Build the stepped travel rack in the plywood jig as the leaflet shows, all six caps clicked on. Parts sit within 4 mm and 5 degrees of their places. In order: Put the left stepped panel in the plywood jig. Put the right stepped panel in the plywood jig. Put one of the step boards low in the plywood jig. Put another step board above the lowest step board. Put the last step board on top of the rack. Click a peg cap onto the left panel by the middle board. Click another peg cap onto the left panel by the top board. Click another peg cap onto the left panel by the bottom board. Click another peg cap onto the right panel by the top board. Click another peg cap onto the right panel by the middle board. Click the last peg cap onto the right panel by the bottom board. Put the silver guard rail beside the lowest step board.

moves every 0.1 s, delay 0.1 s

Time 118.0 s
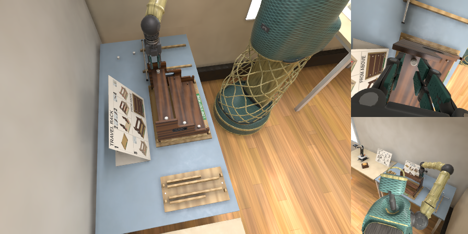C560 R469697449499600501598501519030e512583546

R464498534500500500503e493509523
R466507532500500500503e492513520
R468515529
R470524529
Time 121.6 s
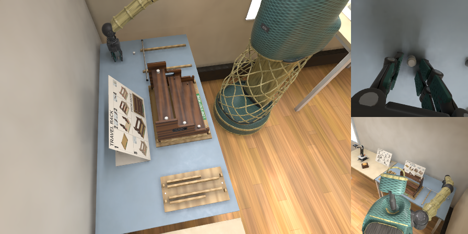C560 R391759522500600501598500519035e494653561

hold
hold
hold
R502489499
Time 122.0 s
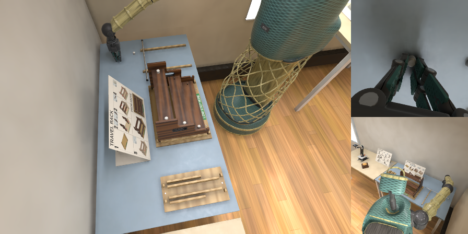C560 R391760522500600501598500519017e494653561

R505479498
R515472494
R527474489500500500500e503457521
R539477486e505452523
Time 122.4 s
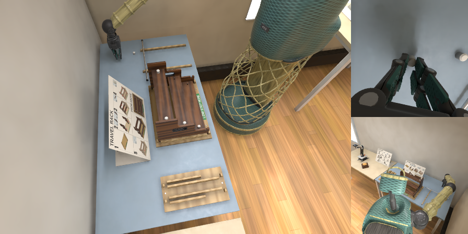C560 R395751520499600501598500519017e494645565

R549481485
R553483487
R554484488
R554484489
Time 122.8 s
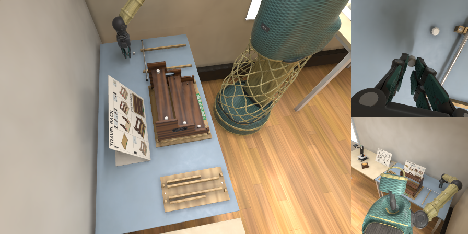C560 R416743515499600501598501519017e497624576

R554484489e511465514
R554484489
R554484488
R554484488
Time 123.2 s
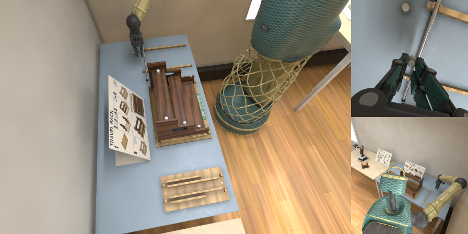C560 R439737510499600500598501519017e502609583

R553484486
R552484484
R551484481e511473493
R550484477
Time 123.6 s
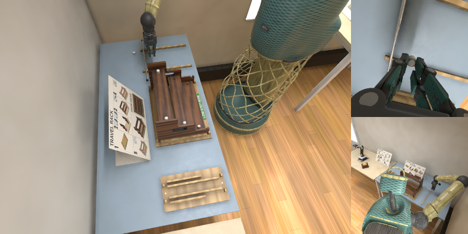C560 R461730504499600500598501519017e507597585

R548484473
R544483468
R540484463
R535484459e505483467
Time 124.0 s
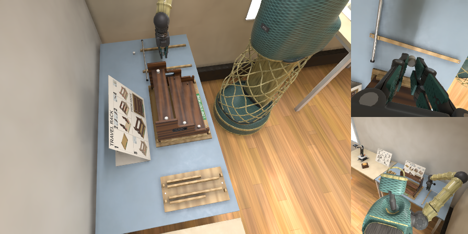C560 R481723492499600501598501519017e511586579

R531485455e505485463
R526485452e504489462
R521486450e503494462
R515490448e502499459
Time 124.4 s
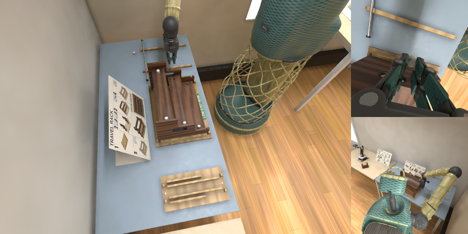C560 R493716473500600501598500519017e513580563

R511497449e501504458
R507509456e498510461
R504520466e496515465
R501523479
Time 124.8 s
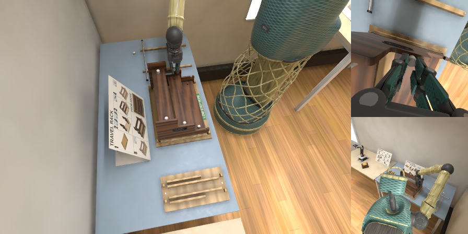C560 R498718453500600502598500519017e514581545

R500521489
R501512496
hold
hold
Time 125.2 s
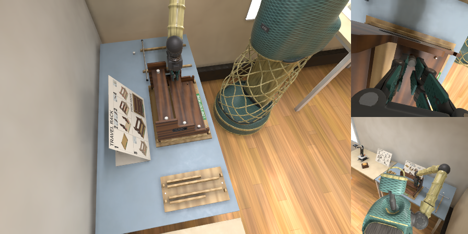C560 R498725448500600501598500519017e512587537

R500500501
hold
hold
R500504500
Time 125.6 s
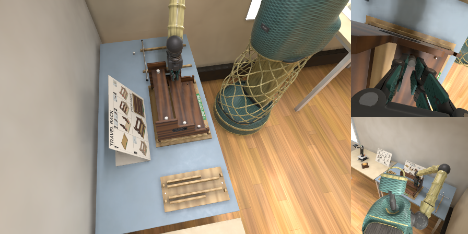C560 R498725449500600501598500519017e512587537

R500509500501500500500
R500512500
R500511500
R500508500
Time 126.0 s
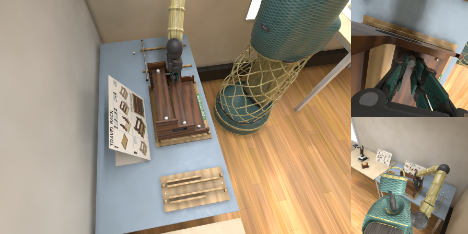C560 R498729449500600502598500519017e511589536

R500506500
R500506500
R500507500
R500507501
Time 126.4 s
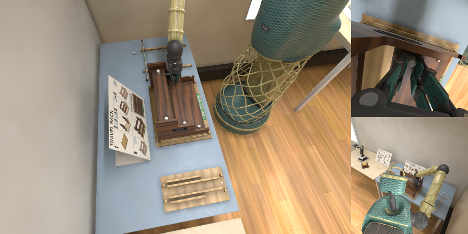C560 R498730449500600502598500519017e511590534

hold
R500503501
R500499501
hold
hold
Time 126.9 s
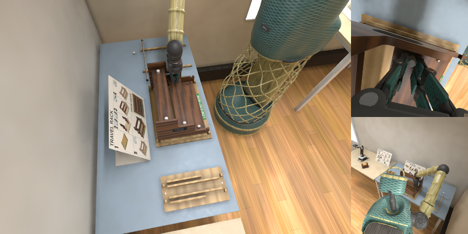C560 R498730449500600502598500519017e511590535

R500499500
hold
R500499500500500500513
hold
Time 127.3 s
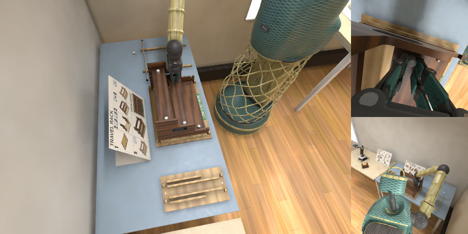C560 R498730449500600501598500519017e511590535

R500499500
hold
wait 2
R500490501
R501479502
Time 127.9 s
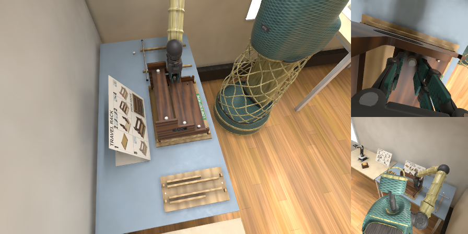C560 R498730449500600501598500519030e511590535

R501470509e508479516
R501468518e508477524
R500475531
R498486542
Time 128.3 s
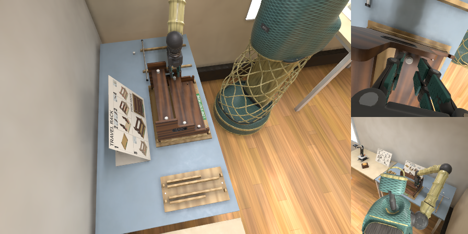C560 R498719453500600501598500519030e513582542

R495496549
R493502550
R490509550e500500538
R486515549501500500503
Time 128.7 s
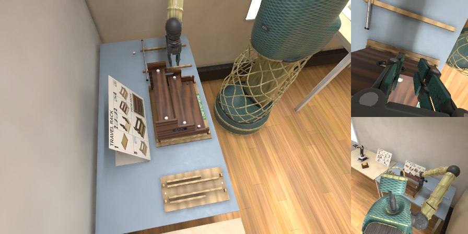C560 R496716472500600501598500519030e514579561

R482518547
R478518546
R474518545
R471517542
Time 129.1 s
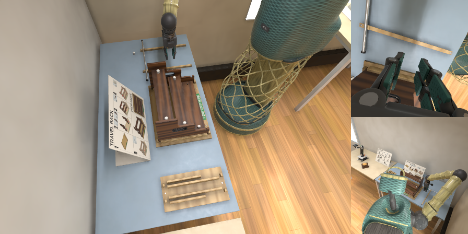C560 R488723493500600501598500519033e513583577

R468517538e497516527
R465518536500500501503e497518523
R462518533e495520520
R459518531e494523517
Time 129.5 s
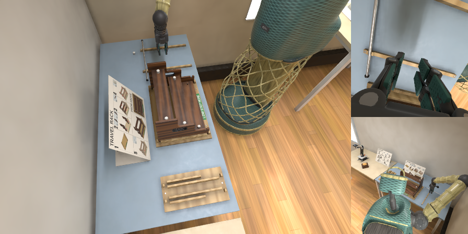C560 R475731510500600501598500519035e511591590

R457517527e493523512
R455518525e492525508
R454517522e491525504
R453517520e490527500
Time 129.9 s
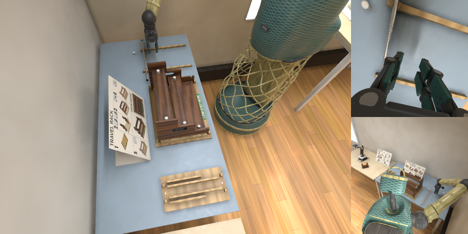C560 R456738522500600501598500519036e508601596

R452517517e489527495
R452517515
R453516513
R456515511
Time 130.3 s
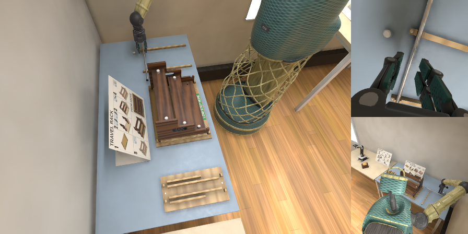C560 R435746530501600501598499519036e503613595

R466512507
R477508504
R489502501500500501500
hold
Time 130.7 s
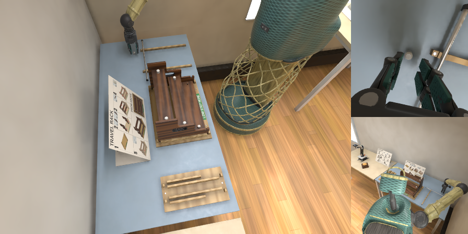C560 R420752534501600501598499519036e500624591

R500498498
hold
hold
hold
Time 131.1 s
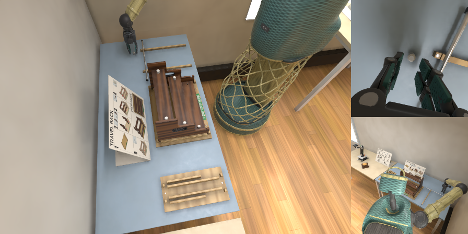C560 R419752534500600501598500519036e500624590

R501499499
R501499498
R501499498
hold
hold
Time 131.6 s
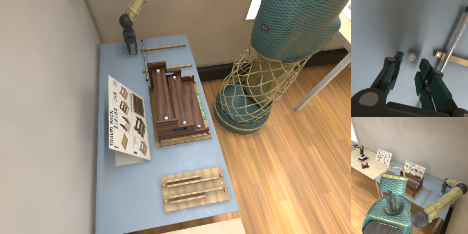C560 R419752534500600501598500519036e500624590

R501507500
R501514500
R501518500
R501516500
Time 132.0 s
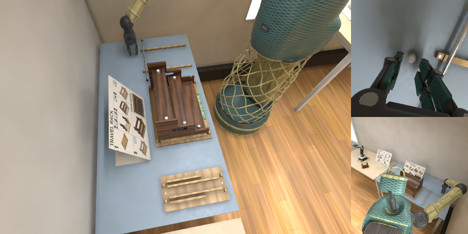C560 R419756534500600501598500519036e499626590

R501509500
hold
hold
R500499500500500500471
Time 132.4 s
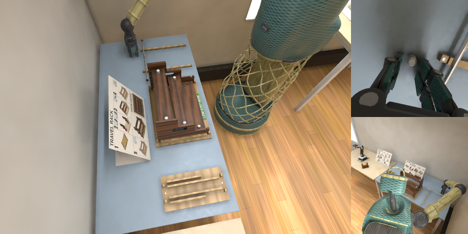C560 R420759534500600501598500519036e499629589

hold
hold
R501499499
hold
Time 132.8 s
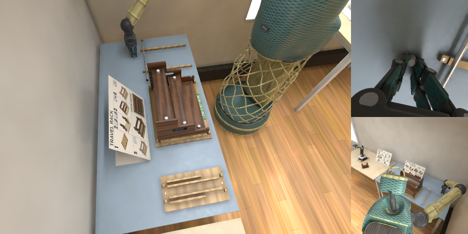C560 R419759534500600501598500519017e498629589

hold
hold
R501490499
R504480497e503485503
R512474492e505478504
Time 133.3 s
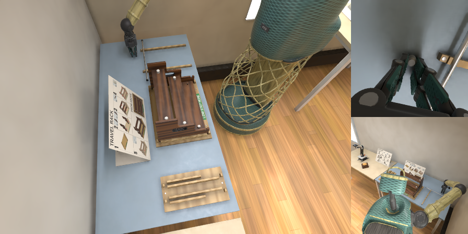C560 R420758534500600501598500519017e499628589

R522474485e506475504
R533481480e506475502
R542489477e506476500
R547493478e506477499
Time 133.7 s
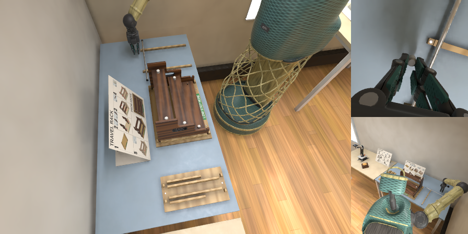C560 R428748528499600501598501519017e501618591

R550492480e507476500
R552492482e507477499
R552493483e507477497
R552493484e507477495
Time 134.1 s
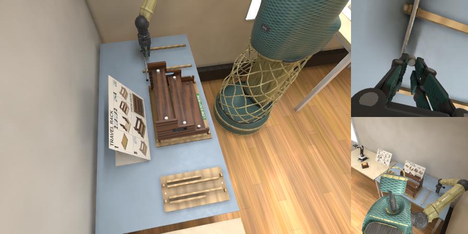C560 R449745520499600501598501519017e504607590

R551493485e507478493
R552493485e507479490
R551492484e507479487
R551492481e506479483
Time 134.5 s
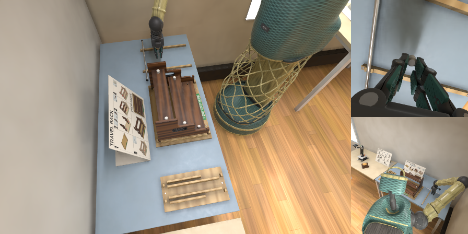C560 R471742514499600501598501519017e508596587

R550493479e505481479
R548493476e505481474
R547493473e505483470
R544493469e505485466
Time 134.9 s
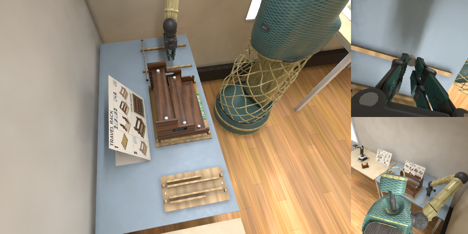C560 R493739505499600501598500519017e510587578

R540493465e505487462
R535493459e504490459
R530493456e503494459
R524493452e503497459
